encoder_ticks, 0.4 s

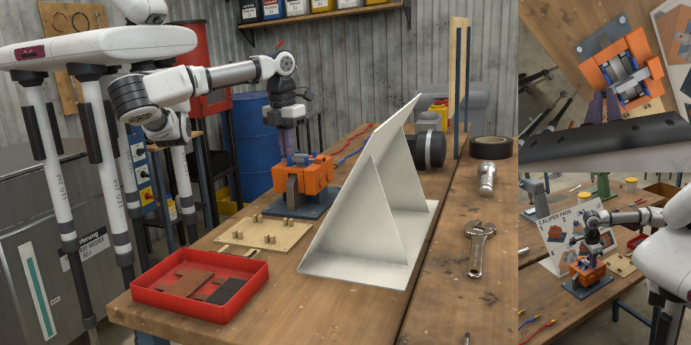R joints 65 109 -74 122 -66 93 -13, 621 4 138, 1 1 -100, 96 -30 1, 9. Torso joints 580. Base. Camera 1107 -962 400, -49 82 -28, 87 48 -11
2791,3287,1210,3435,1302,3101,1902,9,580,0,0,2048

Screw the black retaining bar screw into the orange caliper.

2797,3302,1203,3436,1310,3096,2548,0,581,0,0,2048
